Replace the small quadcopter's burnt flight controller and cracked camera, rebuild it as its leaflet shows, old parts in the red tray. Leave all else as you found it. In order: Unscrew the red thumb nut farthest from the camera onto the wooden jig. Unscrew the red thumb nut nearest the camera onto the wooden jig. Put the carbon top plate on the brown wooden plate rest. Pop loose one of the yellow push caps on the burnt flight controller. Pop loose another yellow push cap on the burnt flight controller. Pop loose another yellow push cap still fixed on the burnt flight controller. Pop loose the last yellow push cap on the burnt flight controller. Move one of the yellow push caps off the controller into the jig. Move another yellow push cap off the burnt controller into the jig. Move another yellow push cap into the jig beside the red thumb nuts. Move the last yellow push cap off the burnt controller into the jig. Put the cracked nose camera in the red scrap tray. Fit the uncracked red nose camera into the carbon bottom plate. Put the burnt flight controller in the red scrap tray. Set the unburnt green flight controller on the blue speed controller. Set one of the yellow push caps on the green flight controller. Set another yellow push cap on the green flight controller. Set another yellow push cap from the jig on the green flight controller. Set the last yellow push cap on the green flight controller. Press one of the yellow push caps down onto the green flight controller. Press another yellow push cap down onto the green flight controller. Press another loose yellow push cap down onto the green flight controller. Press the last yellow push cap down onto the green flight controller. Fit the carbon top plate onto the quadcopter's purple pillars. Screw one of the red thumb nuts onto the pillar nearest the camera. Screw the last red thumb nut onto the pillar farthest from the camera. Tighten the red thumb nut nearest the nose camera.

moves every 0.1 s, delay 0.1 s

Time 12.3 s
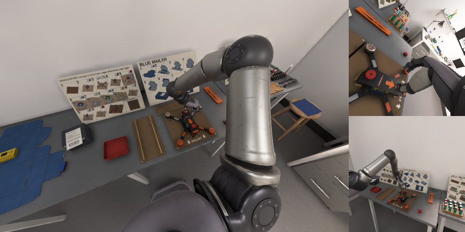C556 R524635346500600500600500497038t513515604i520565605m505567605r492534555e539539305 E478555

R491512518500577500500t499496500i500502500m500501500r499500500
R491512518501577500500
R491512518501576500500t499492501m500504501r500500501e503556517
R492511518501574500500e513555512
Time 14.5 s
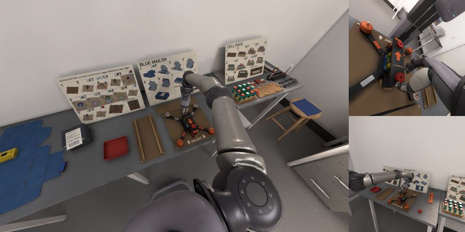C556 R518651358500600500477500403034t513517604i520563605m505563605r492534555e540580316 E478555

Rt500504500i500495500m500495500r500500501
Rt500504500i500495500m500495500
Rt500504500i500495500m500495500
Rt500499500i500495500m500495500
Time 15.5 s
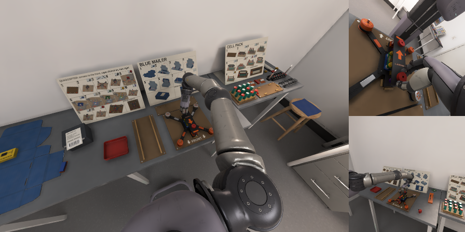C556 R518653358500600500477500403020t512520604i520553605m505552605r492534555e539582316 E478555

Rt501513497
Ri499492498m500494498r500500498
Rr500500498
Rt502513497r500500498
hold
Rt502514496i498492497m499493497r500500498
Rr500500498
Ri499491497r500500498
Rt502515496r500501498
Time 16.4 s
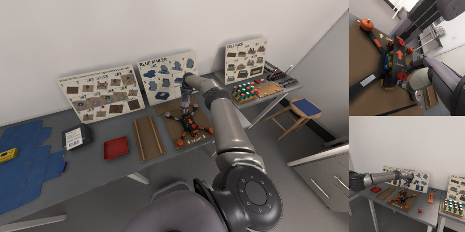C556 R518653358500600500477500403018t512522604i520553605m505551605r492534549e539582316 E478555

hold
Ri498491497m500493497
Rt502516496r500501499
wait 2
R500499499500487500500t502517495i498490497m500492497r500501500
R500499499500471501500
R500499499500451500500t502518495
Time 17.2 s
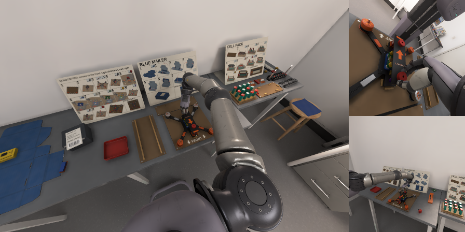C556 R518653358500600500479500402017t512522604i520553605m505551605r492536547e539582316 E478555

R500499499500436500500
R501498499500426500500
R501499500500421500500
R501498500500418500500e506465501
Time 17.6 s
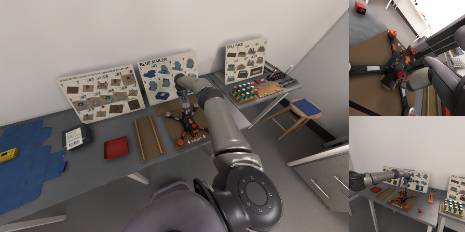C556 R518653358500600500537500407017t515522604i519553606m505550605r492536547e533580317 E478555

R500498501500418500500t498517494i499488496
R500499501500417500500
R499499501500418500500
R498499500499418500500
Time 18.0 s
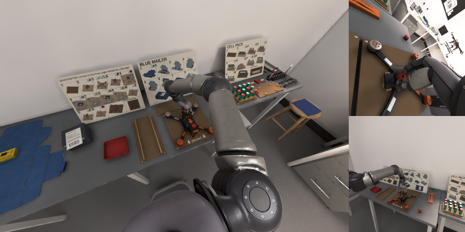C556 R519653358500600500595500468017t513522604i520553605m505551605r492536547e535569316 E478555

R498498499499418500500
R497498499499418500500i499491497
R497499498500418500500
R497499498500418500500
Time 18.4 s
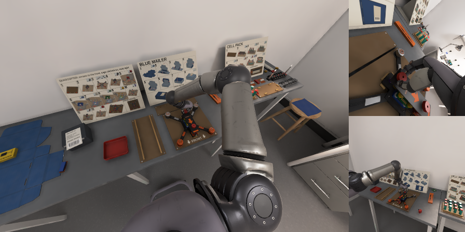C556 R519653359500600500585500553017t512521604i520552605m506551605r492536547e544558314 E478555

R497499497499418500500
R497499497499418500500e550492480
R497499496499418500500
R498499496500417501500
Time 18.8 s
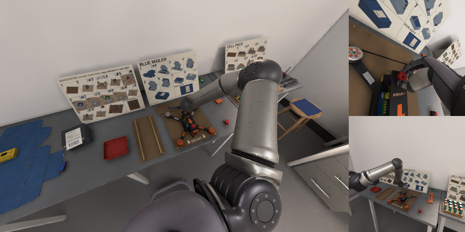C556 R518653359500600500513500599017t512522604i521552605m506551605r492536547e558553309 E478555

R498499496500417501500
R499499496500417500500
R499499496500418500500t503518495m499492496
R500499496499418500500e484521515
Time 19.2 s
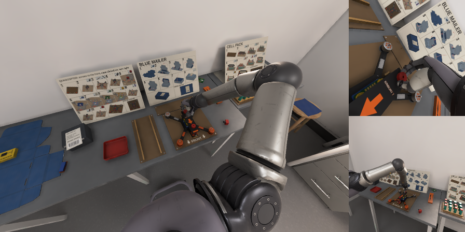C556 R517653359500600501432499573017t511522604i521552605m506551605r492536547e564552305 E478555

R501499496499418500500e475528520
R501499496499418499500
R501499496499418500500
R501499497499418500500
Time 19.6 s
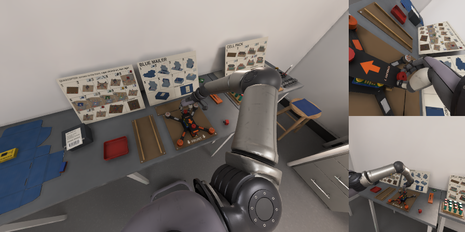C556 R517653358500600501400500494017t513522604i521552605m505550605r492536547e558560311 E478555

R501499497499418500500
R501499498499419500500
R500499498499421499500t501513497i498492498m500494498
R500499499499430499500t500504499i499497499m500498499
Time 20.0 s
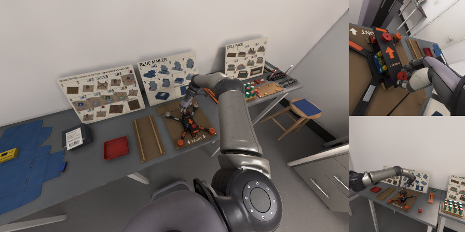C556 R518653358500600501442501419017t513522604i521553605m505551605r492536547e543573316 E478555

R500499499499444499500t500499500i500501500m500501500
R500499499499475500500t500498500i501502500m500502500
R500499499500507500500t500497500i500503500m500503500
R500499499500539500500t500496500i500503500m500504500
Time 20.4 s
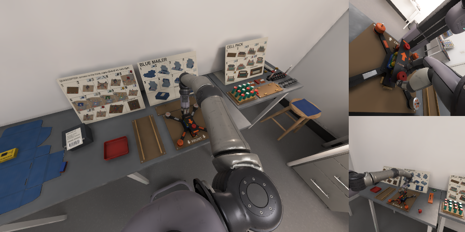C556 R518653358500600500502500400021t513521604i521555606m505553605r492536547e531580316 E478555

R500499499500561500500t500496500i500506500m500508500r500499504
R499498499500574500500t500499500i500505500m500506500
R499497499500580500500r500499504
R498497498500582501500r500499504e559456485
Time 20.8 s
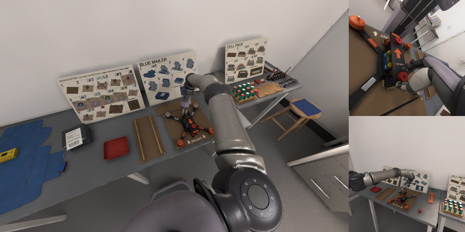C556 R518653358500600501453501412031t513517604i521560606m505560605r492535550e540575316 E478555

R498497498500583501500i499500500r500499504
R498498497500583501500r500499503
R499498498500583501500
R499498497500583501500
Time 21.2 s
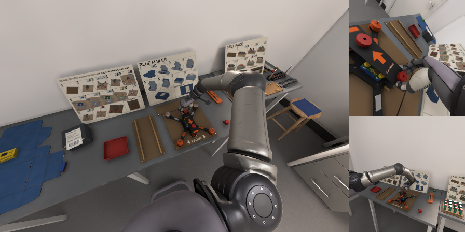C556 R518653358501600501402501479031t513518604i520561606m505561605r492534555e556562312 E478555

R500498498500582501500
R501499498500582501500
R502499499500582500500e504491494
R502499499500582499500
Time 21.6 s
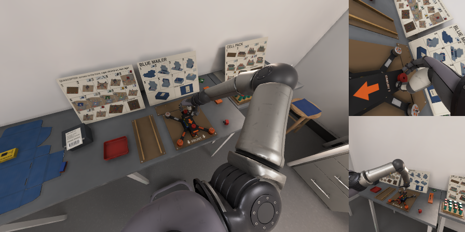C556 R517653358499600499422500563031t513518604i520561606m505561605r492534555e564553306 E478555

R502499498500582498500
R502499498500582498500e467505516
R501499498501582498500
R501499498501582498500
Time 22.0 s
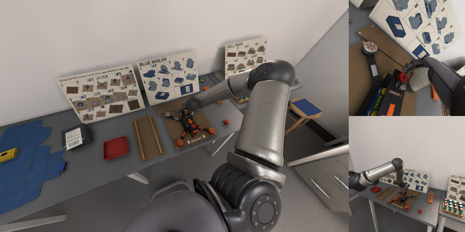C556 R517652359499600499499501600031t513518604i520561606m505561605r492534555e560552308 E478555

R500500498501582498500
R499500498500581499500
R497500497500581499500
R497499497500581500500
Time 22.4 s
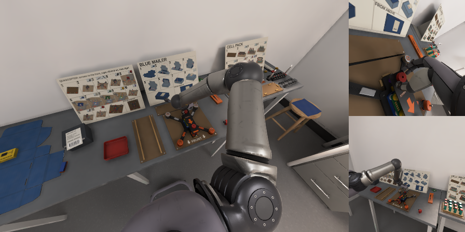C556 R519653359500600500577500564031t513518604i520561606m505561605r492534555e546556313 E478555

R497499497500582500500
R497499497500582500500
R497500497499582500500
R497500497499581500500
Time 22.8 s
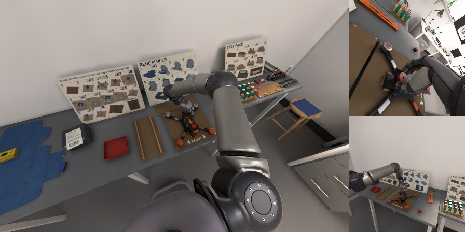C556 R519653358500600501598500482031t513517604i520561606m505561605r492534555e536567316 E478555

R497499497500581500500
R498499498500581500500
R499499498500579500500t500504500i500495500m500496500
R500499499500570500500i500494500m500495500
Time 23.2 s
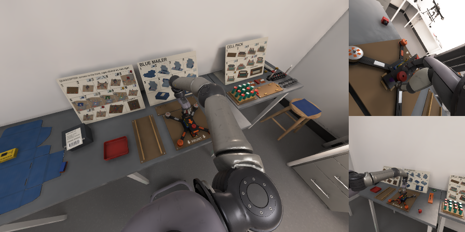C556 R518653358500600500549500413031t513517604i520561606m505561605r492534555e533579316 E478555

R500498499500558500500t500504500i500493499m500495500
R500498499500538500500t500504500i500493499m500495500
R499498499500521500500t500499500i500494500m500495500
Ri500501500m500495500
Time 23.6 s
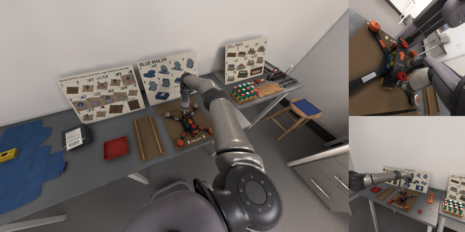C556 R518653358500600500484500401021t512521604i520554605m505555605r492534555e539582316 E478555

Rm500495500
R500499499t501504499i500496499m500499499
Rt501512498i499492499m500497498r500500499
Rt501512498m500496498r500500497
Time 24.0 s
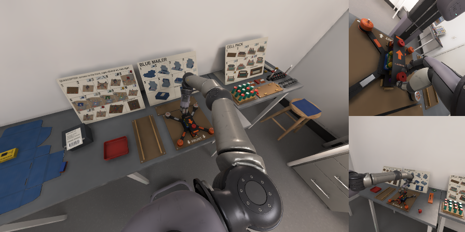C556 R518653358500600500476500403021t512519604i520554605m505552606r492534555e540582316 E478555

R500499499500498500500t502513497i499493498m500494497
R500499499500487500500t502512497r500500498
R500499499500472500500m500495498r500500498
R500499499500452500500t502511498r500500498
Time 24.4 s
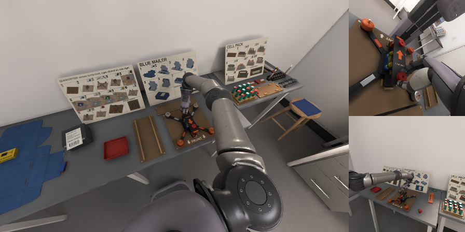C556 R518653358500600500479500402018t512521604i520552606m505551605r492534552e539583316 E478555

R500499499500436500500t501510498r500500498
R500499499500425500500m500496498r500500498
R500499500500420500500r500500498
R500499500500419500500
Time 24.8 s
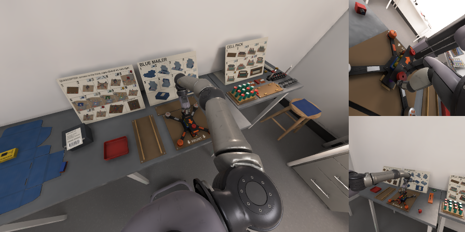C556 R518653358500600500537501407018t512521604i520552606m505551605r492534550e534581317 E478555

R499499500500418499500t501512497i499492497m500495498r500501498
R499499500499418499500t501513496i498491497m500494498e512459496
R499498500499418499500t502514496
R499499500499418500500r500501499
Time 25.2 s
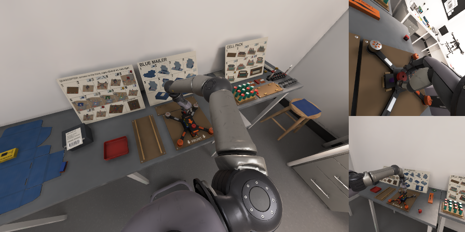C556 R518653358500600501595500469017t512522604i520552605m505552605r492535548e535569316 E478555

R498499499499418500500
R498499499499418500500
R497499498499418500500
R497499498499418500500
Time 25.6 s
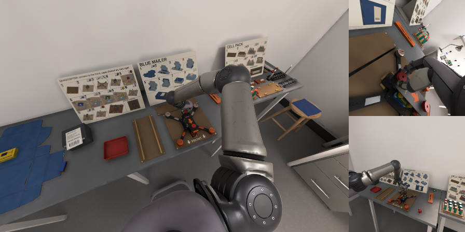C556 R519653359500600500584500554017t512521604i520552605m505551605r492536547e544558314 E478555

R497499497500418501500
R497499497500418501500e550493480
R497499496500418501500
R497499496500418500500
